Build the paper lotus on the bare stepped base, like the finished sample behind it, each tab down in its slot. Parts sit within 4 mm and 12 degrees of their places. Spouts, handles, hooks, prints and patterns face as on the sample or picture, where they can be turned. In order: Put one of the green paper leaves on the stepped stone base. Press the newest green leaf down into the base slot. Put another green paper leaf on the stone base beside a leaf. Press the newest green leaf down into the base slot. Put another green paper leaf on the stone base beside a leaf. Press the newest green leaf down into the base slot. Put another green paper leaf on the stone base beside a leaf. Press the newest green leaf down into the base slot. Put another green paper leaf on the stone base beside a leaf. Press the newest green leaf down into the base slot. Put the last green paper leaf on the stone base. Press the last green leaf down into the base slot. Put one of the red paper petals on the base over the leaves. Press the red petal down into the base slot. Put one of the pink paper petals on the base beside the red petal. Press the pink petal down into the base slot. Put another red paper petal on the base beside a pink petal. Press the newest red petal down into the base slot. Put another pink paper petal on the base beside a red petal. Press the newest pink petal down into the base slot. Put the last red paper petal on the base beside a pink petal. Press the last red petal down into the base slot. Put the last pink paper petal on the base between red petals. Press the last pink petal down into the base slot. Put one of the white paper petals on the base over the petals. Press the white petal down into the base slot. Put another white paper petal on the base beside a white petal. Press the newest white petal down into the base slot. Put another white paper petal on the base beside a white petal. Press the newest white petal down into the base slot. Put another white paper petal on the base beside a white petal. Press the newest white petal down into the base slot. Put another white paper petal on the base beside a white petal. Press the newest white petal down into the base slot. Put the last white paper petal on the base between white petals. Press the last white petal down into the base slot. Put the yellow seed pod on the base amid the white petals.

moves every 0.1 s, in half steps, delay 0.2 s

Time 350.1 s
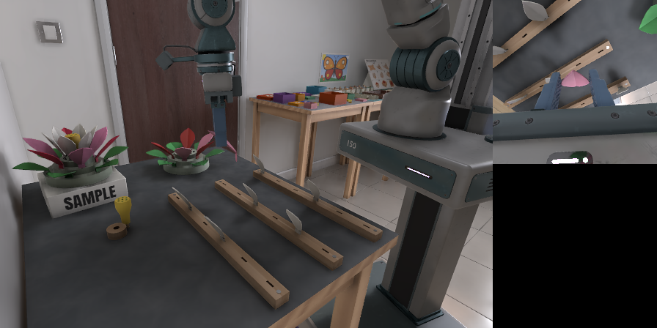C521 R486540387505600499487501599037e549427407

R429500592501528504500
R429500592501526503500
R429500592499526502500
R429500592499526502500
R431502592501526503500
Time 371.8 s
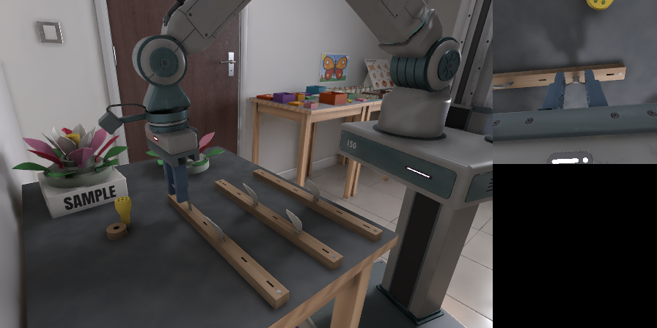C521 R470560366505600503440500580026e530450396

R495410549497464501500
R494426572498448499500
R492450588500436500500
R491476597499428502500
R492490599497426501500
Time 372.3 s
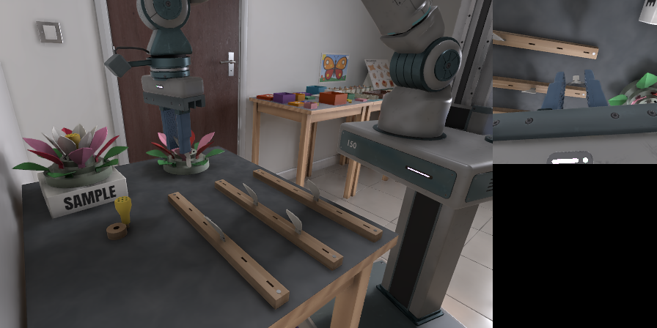C521 R469541378503600503419500558026e536439405

R492498601498426499500
R492500599498426499500
R492502599497424501500
R493504597496426501500
R493516591496430499500
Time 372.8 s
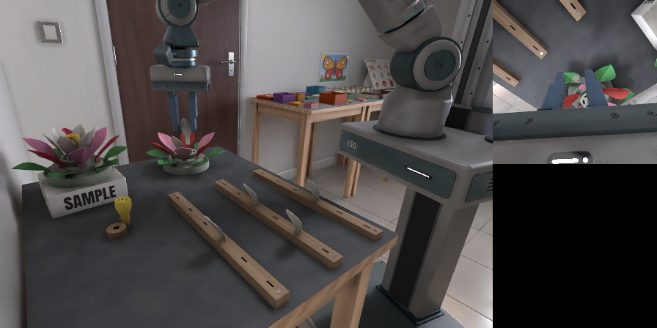C521 R467538404500600502400500496026e538434423

R493528580498438499500e492514552
R496542560498454499500
R499548538500470500500
R500544519500484500500
R500532506
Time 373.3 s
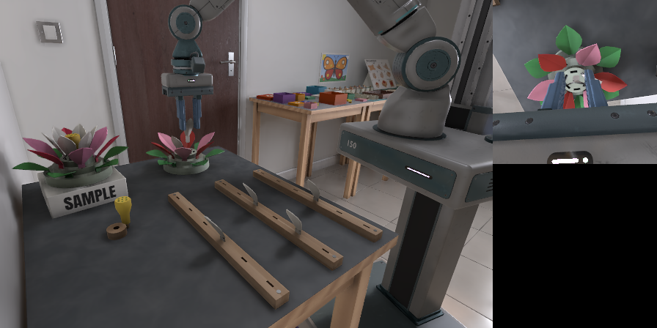C521 R465545424499600499416499446026e536436439

R500518500
hold
R500502500
hold
hold
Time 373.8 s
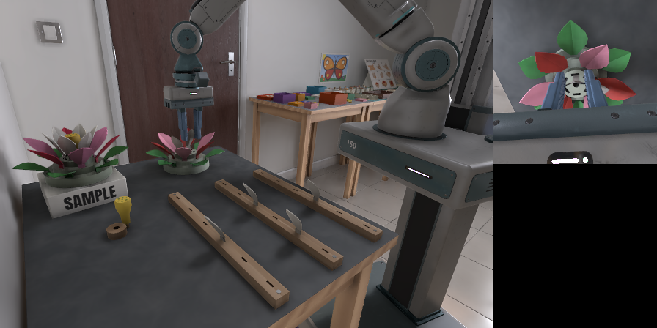C521 R465551426499600499418499442026e533440441

R500504500502500501500
R502506501
R503510499503502499500
R500508500
R500508500500500500500
R500506500
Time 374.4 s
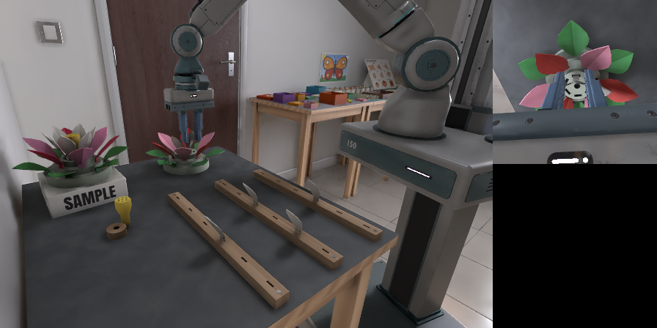C521 R465553426500600501418500443026e533440440

hold
R500504500500500500507
hold
hold
hold
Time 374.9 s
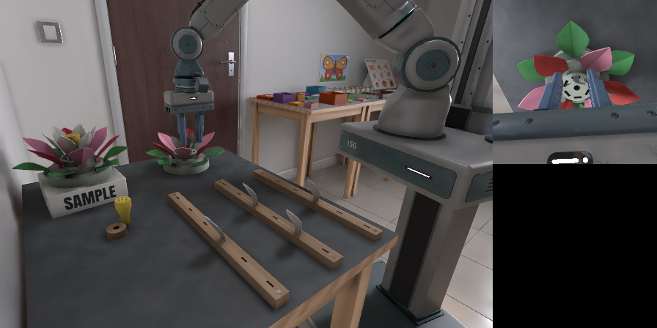C521 R465554426499600501418500442033e532441440

R500496500
R500484500
R500470500
R506460502
R514460503
R524472504
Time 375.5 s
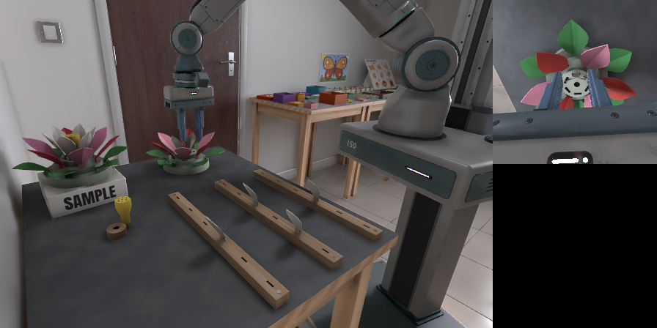C521 R465550426499600501418500442033e534439440

R528488504498500499500
R522498504
R514502503
R506502500
hold
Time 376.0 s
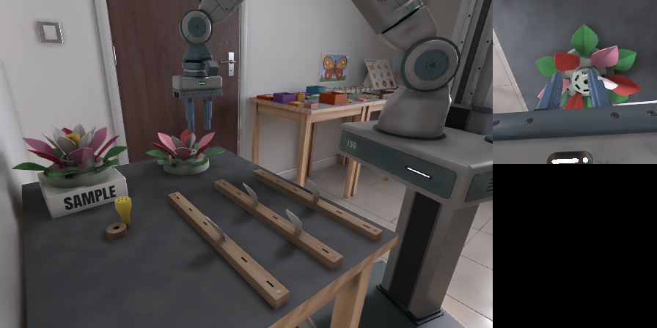C521 R471545427499600500418499443033e539434441

hold
hold
R499502502501498498500
R501506503
R499510502
R499512502
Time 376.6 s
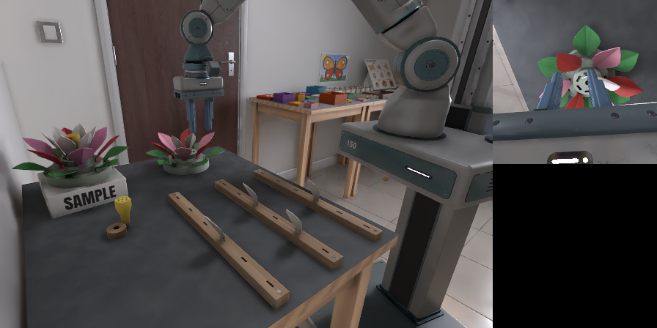C521 R471546427500600500419500442033e539434441

R499514502
R500514500
R500508500
hold
hold
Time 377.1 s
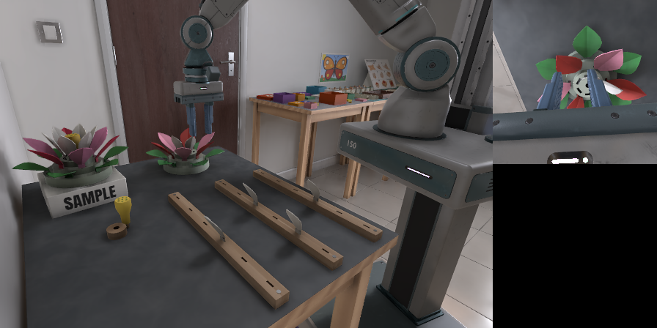C521 R471548427500600500419500442033e538435441

hold
R499494502
R500484500501502498500
R503472492500506500500
R508470484500512500500
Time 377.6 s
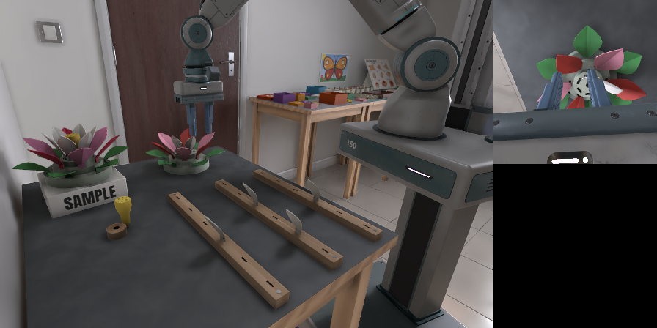C521 R471548427500600500419500442033e538435441

R518480466500526500500
R527492448502542501503
R536498428504556501500
R545498416504566501500
R548500411504570501500
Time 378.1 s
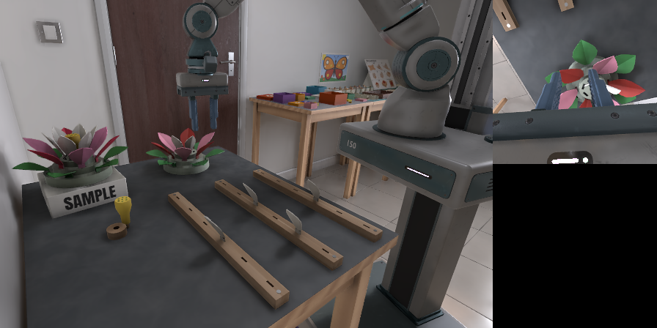C521 R475543419500600501407500463036e542431436

R549500409502572501500
R547498409502574501500
R549498411503574499500
R549502409504572499500
R549506411503572499500
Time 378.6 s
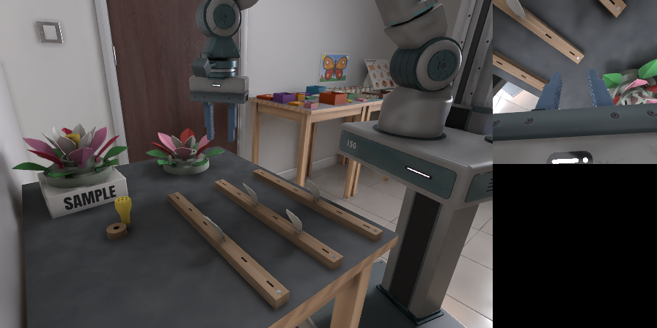C521 R488543396501600503403500525036e547426419

R544516418503566499500
R540528429503558499500
R529542449501542498500
R518546466501528498500
R507540486500514500500
